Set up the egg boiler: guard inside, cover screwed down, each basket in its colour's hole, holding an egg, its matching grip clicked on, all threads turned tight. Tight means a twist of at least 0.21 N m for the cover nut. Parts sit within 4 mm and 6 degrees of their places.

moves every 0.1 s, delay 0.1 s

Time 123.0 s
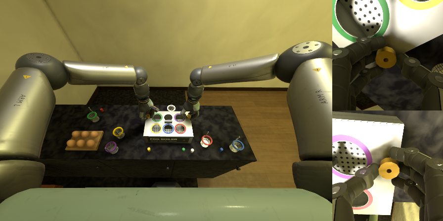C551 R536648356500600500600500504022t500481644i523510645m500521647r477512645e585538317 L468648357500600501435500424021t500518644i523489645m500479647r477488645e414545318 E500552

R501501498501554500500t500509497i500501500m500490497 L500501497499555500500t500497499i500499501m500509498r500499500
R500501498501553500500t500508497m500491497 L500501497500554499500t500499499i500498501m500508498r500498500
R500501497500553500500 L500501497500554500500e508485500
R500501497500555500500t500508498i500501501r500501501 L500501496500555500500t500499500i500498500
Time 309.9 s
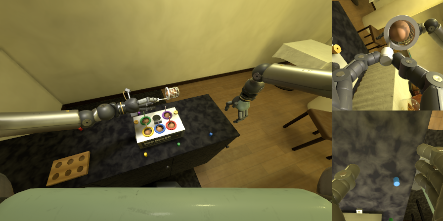C551 R606645358500600500542500409077t500451645i523547647m500546647r477547646e624542293 L483606351591509540526413459011t500513643i523422645m500484646r477422645e366559280 E500552

L503495489457499487500
L503494490455498485500
L502493491455498484500
L502492493456499484500
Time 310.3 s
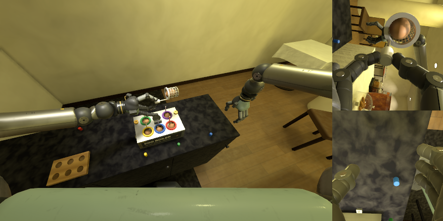C551 R606645358500600500542500409077t500451645i523547647m500546647r477547646e624542294 L484603347593513535505403524011t500513643i523422645m500484646r477422645e365559277 E500552

L502491496456499482500
L501490497457499482500e501501501
L500490498457500481500e500502501
L499490500457500481500e503505503
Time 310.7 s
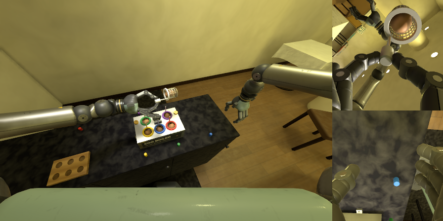C551 R606646358500600500542500409077t500451645i523547647m500546647r477547646e623543294 L485599346595507529481440578011t500513643i523422645m500484646r477422645e365560277 E500552

L498492501457501482500
L498490504457501483500t500470482i500501500m500548465
L498492505455501485500
L498493506455500486500
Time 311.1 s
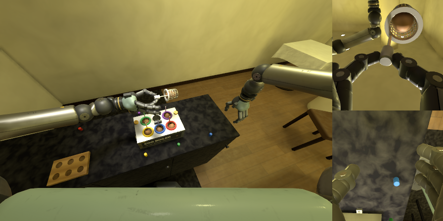C551 R606645358500600500542500409077t500451645i523547647m500546647r477547646e623543294 L484595348597500526474508596011t500513643i523423645m500484646r477422645e365563277 E500552

L497495507455500488500e501501502
L497496508455500489500e501498503
L498497509454499489500e502501503
L498500509454497489500e502503502
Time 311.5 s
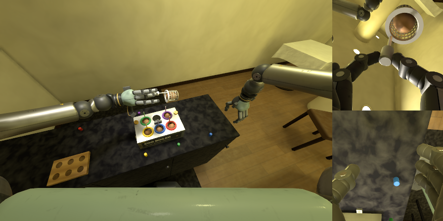C551 R606645358500600500542500409077t500451645i523547647m500546647r477547646e623543294 L483593352596500527481572567011t500513643i523423645m500484646r477422645e365564277 E500552

L497503509453496489500e501503501
L496504508453496488500e501503501
L496505507455496487500
L497507506456495486500
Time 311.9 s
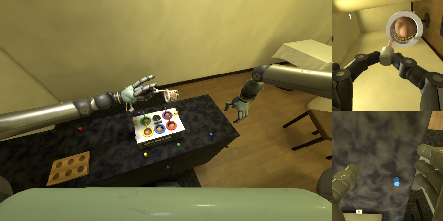C551 R606645358500600500542500409077t500451645i523547647m500546647r477547646e623543294 L481594356595503532496600503011t500513643i523423645m500484646r477422645e365565277 E500552

L497509505456495484500
L497509503459495484500
L498506501474497490500
hold
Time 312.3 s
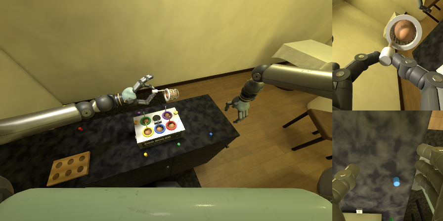C551 R606645358500600500542500409077t500451645i523547647m500546647r477547646e624542294 L480597358593502537517585451011t500513643i523423645m500484646r477422645e366569275 E500552

hold
hold
hold
L501500499496500510500e499483504
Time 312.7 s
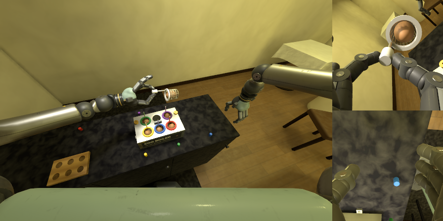C551 R606645358500600500542500409077t500451645i523547647m500546647r477547646e623543294 L480597358593502537518585450011t500513643i523423645m500484646r477422645e366569275 E500552

L502499499493500520500
L502498500492500524500
L502501501491500526500
L502499503491500527500
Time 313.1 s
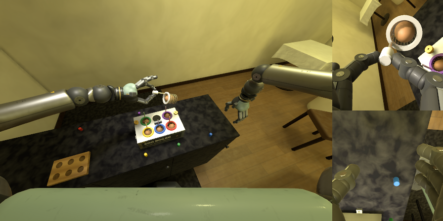C551 R606646358500600500542500409077t500451645i523547647m500546647r477547646e624543294 L481598359586538534489579439011t500513643i523423645m500484646r477422645e366558280 E500552

L501500504491500527500
L501501504491500527500e529462536
L502501504490500528500
L502500504490500528500
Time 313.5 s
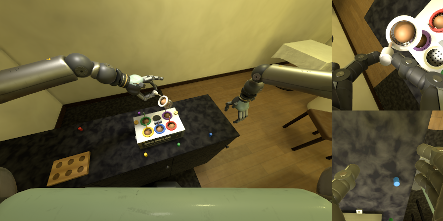C551 R606646358500600500542500409077t500451645i523547647m500546647r477547646e624543294 L482599361563573526461559429011t500513643i523423645m500484646r477422645e378542295 E500552

L502501503491500525500
L501500501495500516500
hold
hold
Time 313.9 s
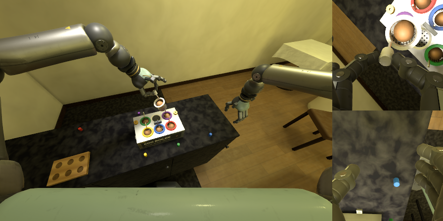C551 R605646358500600500542500409077t500451645i523547647m500546647r477547646e623543293 L481599362543588519449541425011t500513643i523423645m500484646r477422645e390532303 E500552

L497501497500500500500
L498501498
hold
hold
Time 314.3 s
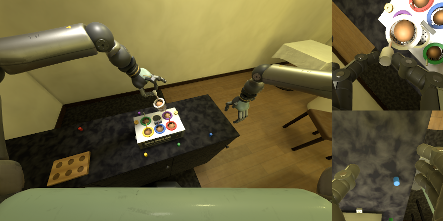C551 R606645358500600500542500409077t500451645i523547647m500546647r477547646e624543293 L482599362543588519449541425011t500513643i523423645m500484646r477422645e391532304 E500552

hold
L499500500499504505500
L498500501498507510500
L500501502497505512500
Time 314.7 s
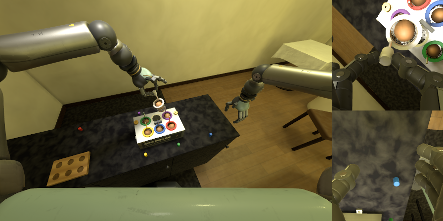C551 R606645358500600500542500409077t500451645i523547647m500546647r477547646e624543293 L482599363537592515442536427011t500513643i523423645m500484646r477422645e396529306 E500552

L501502501496501513500
L501500500496500512500e534481510
L500500500497500510500e531480506
L499500500497500507500
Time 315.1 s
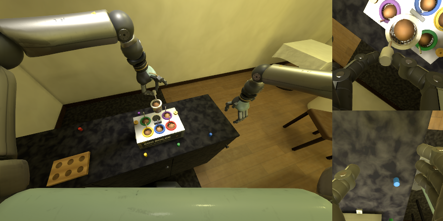C551 R606646358500600500542500409077t500451645i523547647m500546647r477547646e623542293 L481599363521597509436520426011t500513643i523423645m500484646r477422645e408522310 E500552

L498500499498500506500e521486502
L497502499499499505500
L498506499499497504500t500471483m500549464e515491501
L498515499499493502500e509498502
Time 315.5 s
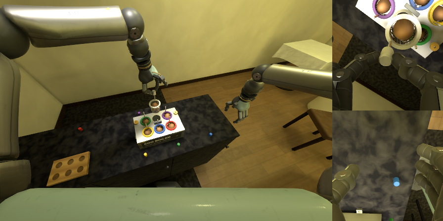C551 R606645358500600500542500409077t500451645i523547647m500546647r477547646e623542293 L481601364513599506436513424011t500513643i523423645m500484646r477422645e415517311 E500552

L497521498500490500500e502506503
L496525498500489500500e497512504
L495526498500489500500e499515506
L496526498500488500500e499514505
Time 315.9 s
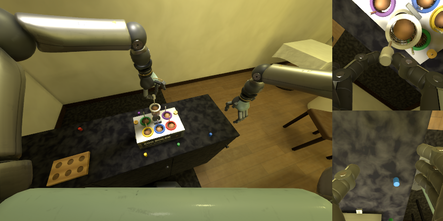C551 R606645358500600500542500409077t500451645i523547647m500546647r477547646e623542293 L480611363511599508449513415011t500513643i523423645m500484646r477422645e415522313 E500552

L497524497500489500500
L498517497500493500500
L498509498501497499500
hold
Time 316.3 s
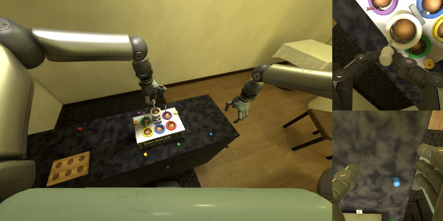C551 R606645358500600500542500409077t500451645i523547647m500546647r477547646e623542293 L479618363510599510459513410011t500513643i523423645m500484646r477422645e414526314 E500552

L499501498500500500500
L499500499
hold
hold
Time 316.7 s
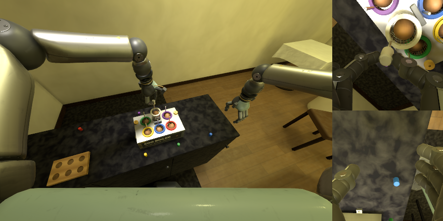C551 R606645358500600500542500409077t500451645i523547647m500546647r477547646e623542293 L479619363510599510459513410011t500513643i523423645m500484646r477422645e414526314 E500552

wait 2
L498504498
L498507499501501499500
L498508499
L498506499
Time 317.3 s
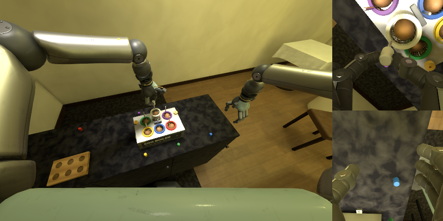C551 R606645358500600500542500409077t500451645i523547647m500546647r477547646e623542293 L479621363511599510459514410011t500513643i523423645m500484646r477422645e413528314 E500552

L499506498
L499505498
L499503498
L499501499
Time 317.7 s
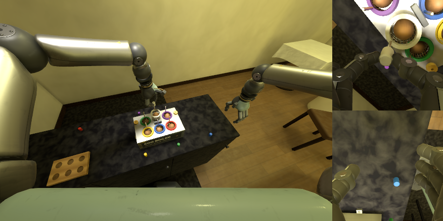C551 R606645358500600500542500409077t500451645i523547647m500546647r477547646e623542293 L479623363511599510459514410011t500513643i523423645m500484646r477422645e413529315 E500552

hold
hold
hold
L499507498
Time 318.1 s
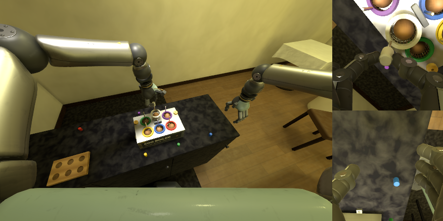C551 R606645358500600500542500409077t500451645i523547647m500546647r477547646e623542293 L479623363511599510459514410011t500513643i523423645m500484646r477422645e413529315 E500552

L499514498
L498517499
L498517499
L498516498
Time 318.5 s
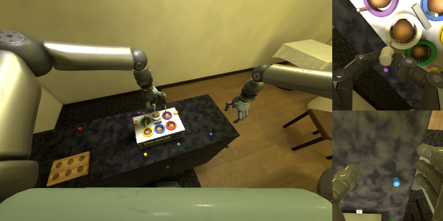C551 R606645358500600500542500409077t500451645i523547647m500546647r477547646e623542293 L479630363511599510459514410011t500513643i523423645m500484646r477422645e414533316 E500552

L499512499e504503502
L499510499
L499508498
L499506498
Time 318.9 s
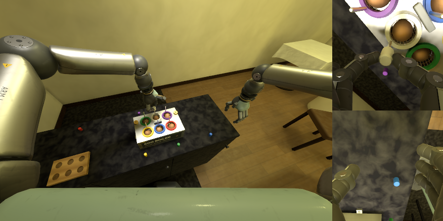C551 R606645358500600500542500409077t500451645i523547647m500546647r477547646e623542293 L479635363511599510459514410011t500513643i523423645m500484646r477422645e414535316 E500552

L499503499
L499502499
hold
L499501499
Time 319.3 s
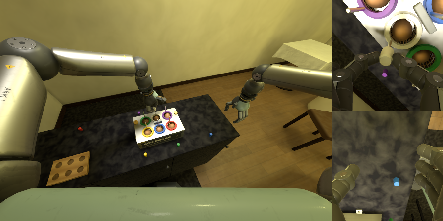C551 R606645358500600500542500409077t500451645i523547647m500546647r477547646e623542293 L479636363511599510459514410011t500513643i523423645m500484646r477422645e414536317 E500552

L499501499m500549463
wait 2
L500499498
L500497498
L501495497503500501500
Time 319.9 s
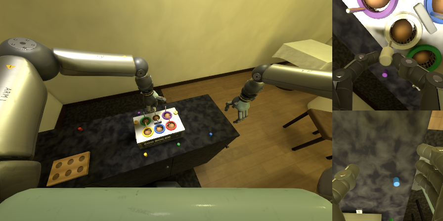C551 R606645358500600500542500409077t500451645i523547647m500546647r477547646e623542293 L479635363511599510459514410011t500513643i523423645m500484646r477422645e415536317 E500552

L501495494506500503500
L502494492508500504500
L502494491508500503500
L502496491508500503500
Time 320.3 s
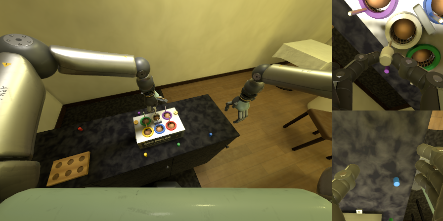C551 R606645358500600500542500409077t500451645i523547647m500546647r477547646e623542293 L480633361507598519458520412011t500513643i523423645m500484646r477422645e415533316 E500552

L501499493507500503500
L500500495504500502500
hold
hold
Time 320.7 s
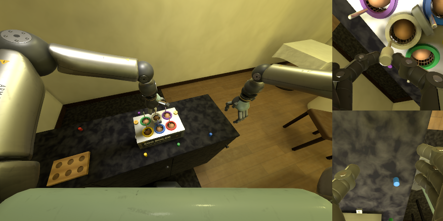C551 R606645358500600500542500409077t500451645i523547647m500546647r477547646e623542293 L481632359503596527457526414011t500513643i523423645m500484646r477422645e416532316 E500552

hold
L498502502496500499500
L496503505493500497500
L496504506492500496500
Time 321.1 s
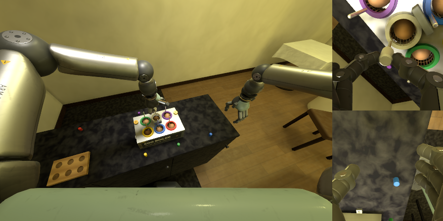C551 R606645358500600500542500409077t500451645i523547647m500546647r477547646e623542293 L480633361505597522458522412011t500513643i523423645m500484646r477422645e415533316 E500552

L496505506492500496500
L496506504493500497500
L497505503495500497500
L498504501497500498500
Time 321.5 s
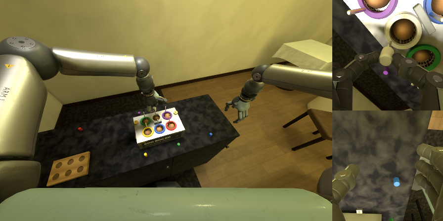C551 R606645358500600500542500409077t500451645i523547647m500546647r477547646e623542293 L480635363510599512458515410011t500513643i523423645m500484646r477422645e415536317 E500552

L499503500498500499500
L499502499
L499502499
hold
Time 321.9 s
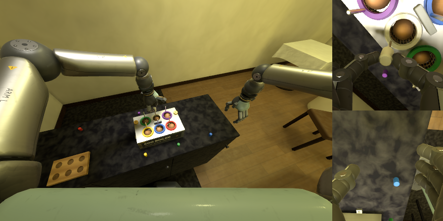C551 R606645358500600500542500409077t500451645i523547647m500546647r477547646e623542293 L479636363511599510459514410011t500513643i523423645m500484646r477422645e415537317 E500552

hold
hold
hold
hold
